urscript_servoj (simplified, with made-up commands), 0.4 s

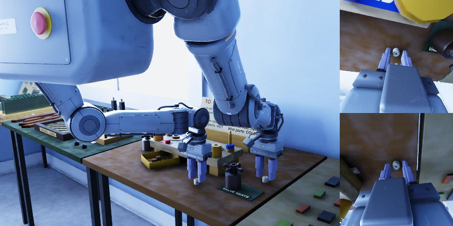R joints 39 -4 -5 40 1 -79 16, 620 -185 28, 0 0 -100, -19 -98 0, 34. L joints 18 -10 -27 67 8 -89 9, 491 10 29, 0 0 -100, -20 -98 0, 32. Torso joints 601. Base. Camera -411 -505 496, 80 55 -23, 56 -83 -4
right: servoj([0.6724, -0.0684, -0.0860, 0.6970, 0.0197, -1.3757, 0.2858])
right: rq_move(161)
left: servoj([0.3227, -0.1748, -0.4715, 1.1771, 0.1338, -1.5456, 0.1655])
left: rq_move(167)
set_torso([0.601])
set_base([0.000, 0.000, 0.0000])

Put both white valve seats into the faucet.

right: servoj([0.6872, -0.0708, -0.0851, 0.6484, 0.0198, -1.3416, 0.2869])
left: servoj([0.3244, -0.1779, -0.4673, 1.1503, 0.1317, -1.5212, 0.1649])
set_base([0.000, 0.000, -0.0001])
